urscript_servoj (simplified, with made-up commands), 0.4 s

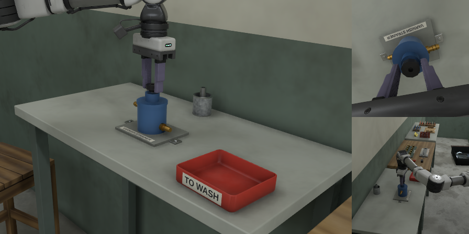R joints -67 95 82 94 84 97 135, 743 181 984, -1 0 -100, -30 95 0, 39. Torso joints 640. Camera 435 -712 1241, 36 87 -34, 93 -37 4
servoj([-1.1701, 1.6638, 1.4384, 1.6381, 1.4617, 1.6995, 2.3582])
rq_move(165)
set_torso([0.640])

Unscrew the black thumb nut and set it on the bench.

servoj([-1.1691, 1.6583, 1.4328, 1.6389, 1.4686, 1.7068, 2.6332])
rq_move(255)
